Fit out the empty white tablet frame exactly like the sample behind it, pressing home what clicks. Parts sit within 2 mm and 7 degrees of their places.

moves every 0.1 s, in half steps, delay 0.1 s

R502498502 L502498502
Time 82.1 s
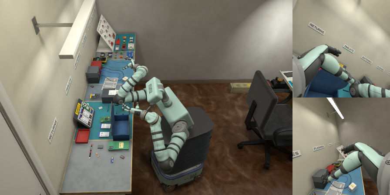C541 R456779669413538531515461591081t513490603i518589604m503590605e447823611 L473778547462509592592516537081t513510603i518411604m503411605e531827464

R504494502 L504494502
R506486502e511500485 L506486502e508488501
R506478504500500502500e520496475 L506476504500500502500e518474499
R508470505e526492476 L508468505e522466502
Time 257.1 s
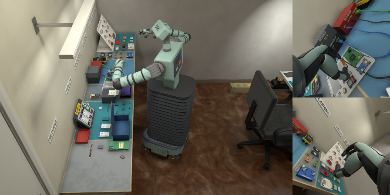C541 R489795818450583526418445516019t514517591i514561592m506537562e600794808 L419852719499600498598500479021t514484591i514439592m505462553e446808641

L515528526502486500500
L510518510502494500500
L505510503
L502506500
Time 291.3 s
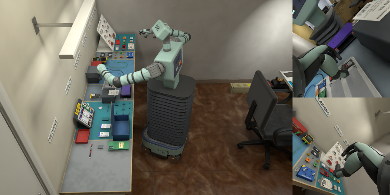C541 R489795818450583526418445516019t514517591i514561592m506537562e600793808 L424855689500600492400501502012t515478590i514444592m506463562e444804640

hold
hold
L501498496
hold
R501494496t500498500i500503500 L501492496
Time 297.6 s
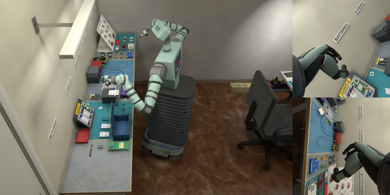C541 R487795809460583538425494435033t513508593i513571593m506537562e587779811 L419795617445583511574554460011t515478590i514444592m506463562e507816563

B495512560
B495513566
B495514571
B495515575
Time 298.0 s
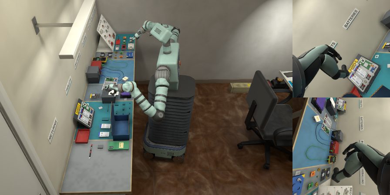C541 R464794788453583530438494422033t513508593i513571593m506537562e561779810 L434795587444583500580554475011t515478590i514444592m506463562e532816551

B494515577
B494516578
B494516577
B494515576
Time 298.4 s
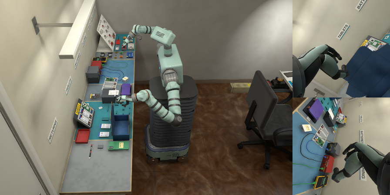C541 R445795761448583520456494410033t513508593i513571593m506537562e539779804 L457795558445583489584554492011t515478590i514444592m506463562e556816544

B494514573
B495514569
B495513563
B496511556
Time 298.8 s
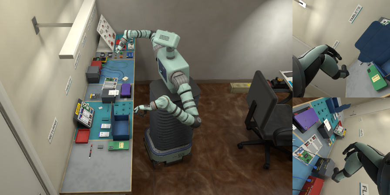C541 R429794725445583506480494402033t513508593i513571593m506537562e507779788 L492795531450583476583554513011t515478590i514444592m506463562e595816542

B497510549
B497508540
B498506530
R502498504 B499504520
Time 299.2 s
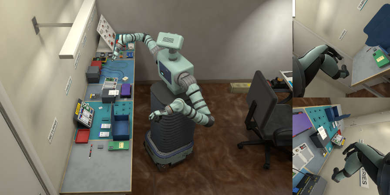C541 R425794702444583498494494400033t513508593i513571593m506537562e494779777 L514795520454583469580554525011t515478590i514444592m506463562e612816545

B499502510
B500501506
B503500510
B506499520
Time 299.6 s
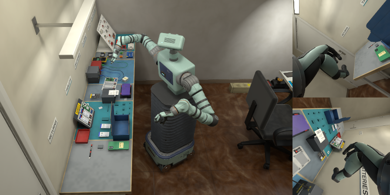C541 R424794697444583496497494400033t513508593i513571593m506537562e491779774 L520795518455583467579554527011t515478590i514444592m506463562e616816546

B508499531
B510500540
B513500548
L502498499 B515500557
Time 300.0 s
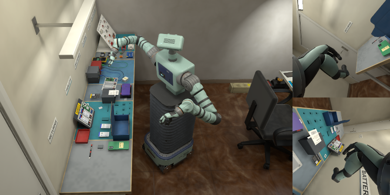C541 R417795681445583490508494401033t513508593i513571593m506537562e473779763 L531795513458583462576554536011t515478590i514444592m506463562e625816551

B516500564
B518500569
B519500573
B520500576
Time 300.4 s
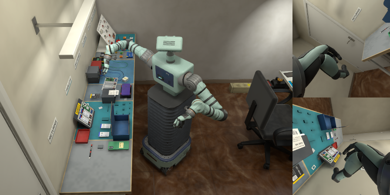C541 R410795652448583481525494403033t513508593i513571593m506537562e454779746 L552795506466583456569554548011t515478590i514444592m506463562e636816559

B520500578
B520500578
B520500577
B519500574
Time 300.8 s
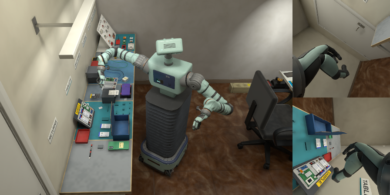C541 R409795606455583468550494413033t513508593i513571593m506537562e424779704 L584795504479583448553554565011t515478590i514444592m506463562e653816580

B518501571
B517500565
B515500558
B513500551
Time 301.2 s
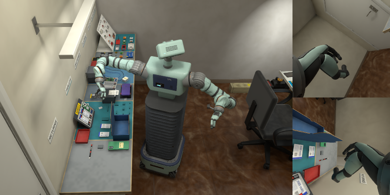C541 R417795571462583459567494426033t513508593i513571593m506537562e412779671 L610795508490583445538554575011t515478590i514444592m506463562e661816596

B511500543
B509500533
B506500523
B503500513
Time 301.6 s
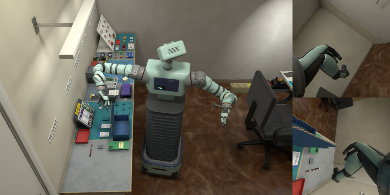C541 R425795552468583455575494435033t513508593i513571593m506537562e408780653 L625795512497583444529554579011t515478590i514444592m506463562e664816605

hold
hold
hold
hold
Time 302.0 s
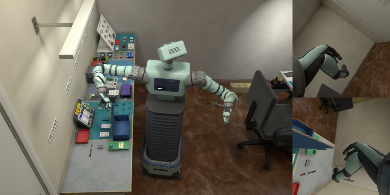C541 R426794550468583454576494436033t513508593i513571593m506537562e408780652 L626795514498583444528554579011t515478590i514444592m506463562e664816606

hold
E495500
E474500
E442500
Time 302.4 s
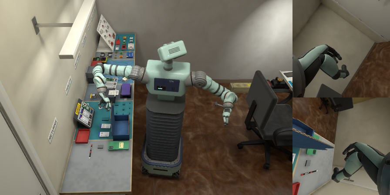C541 R426795550468583454576494436033t513508593i513571593m506537562e408779651 L626795513498583444528554579011t515478590i514444592m506463562e664816606

E410500
E387500
E381500
E392500
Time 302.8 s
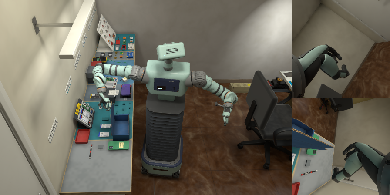C541 R426795550468583454576494436033t513508593i513571593m506537562e408779651 L626795513498583444528554579011t515478590i514444592m506463562e664816606

E419500
hold
hold
hold
